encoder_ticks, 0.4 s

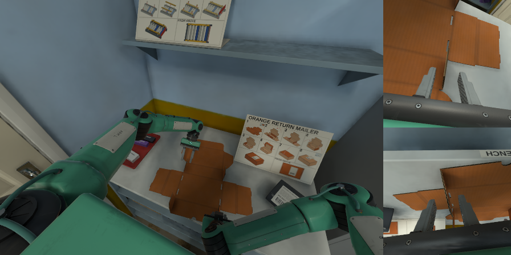R joints 66 7 -125 118 -163 94 -61, 374 14 64, 62 3 -79, -16 98 -9, 40. L joints 73 24 -111 49 114 -95 35, 588 272 60, -64 -2 -76, -18 98 13, 40. Torso joints 748. Base. Camera 133 36 766, 68 30 -66, 41 -91 0
2804,2130,620,3395,199,3120,1350,40,2880,2323,783,2610,3344,968,2447,40,748,0,0,2048

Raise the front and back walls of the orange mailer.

2800,2132,613,3361,193,3087,1344,0,2864,2329,780,2635,3331,990,2470,0,748,0,0,2048
